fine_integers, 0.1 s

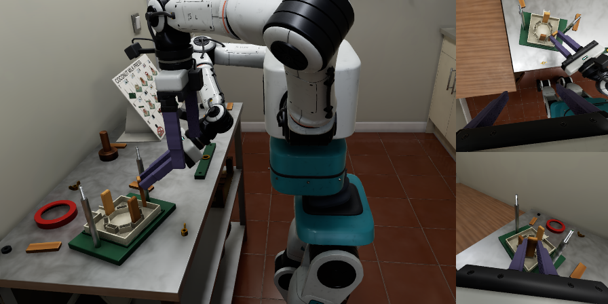R 464 136 133, 76 40 -52, 47 -88 0, 25. L 295 265 304, 0 0 -100, 0 -100 0, 128. Base. Camera 91 927 641, 16 -87 -46, -99 -14 -7
46435,13597,13317,-24699,-6081,-13954,2466,29502,26482,30385,-31411,-25,3,12800,0,0,0

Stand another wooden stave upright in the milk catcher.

47375,14294,12814,-24616,-6093,-14157,1466,29497,26472,30375,-31419,-26,9,12800,1,4,2
